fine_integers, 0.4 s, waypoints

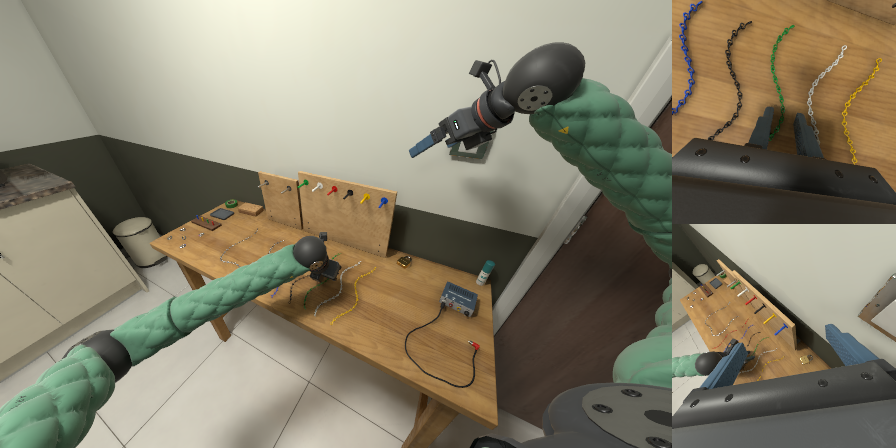R 585 -407 455, 75 13 -65, 21 -98 5, 110. L 660 -164 23, 35 -32 -88, -68 -74 0, 30. Camera 145 -31 607, 78 -24 -57, -30 -95 0
58550,-40746,45523,-27898,-3235,-12999,11000,65996,-16382,2303,26914,-10505,6757,2976

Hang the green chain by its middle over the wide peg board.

58517,-40725,45543,-27899,-3244,-13015,11000,65996,-16364,958,26921,-10500,6757,2976
